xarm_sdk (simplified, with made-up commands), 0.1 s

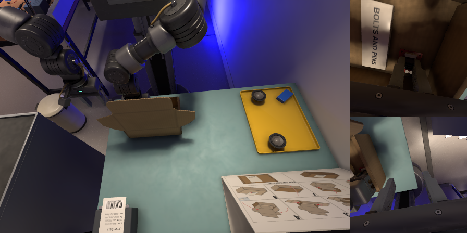R 489 -173 996, 0 0 -100, 1 -100 0, 50. L 476 -25 869, 0 0 -100, 0 -100 0, 15. Base. Camera 871 170 1522, -49 -6 -87, 3 100 -9
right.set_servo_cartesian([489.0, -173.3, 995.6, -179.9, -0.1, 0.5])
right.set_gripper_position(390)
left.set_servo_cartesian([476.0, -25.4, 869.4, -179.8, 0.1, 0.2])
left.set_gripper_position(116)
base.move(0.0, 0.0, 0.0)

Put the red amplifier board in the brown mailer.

right.set_servo_cartesian([489.1, -173.1, 995.5, -179.9, -0.1, 0.5])
left.set_servo_cartesian([476.2, -25.5, 869.2, -179.8, 0.1, 0.2])
left.set_gripper_position(371)
base.move(0.1, 0.0, 0.0)
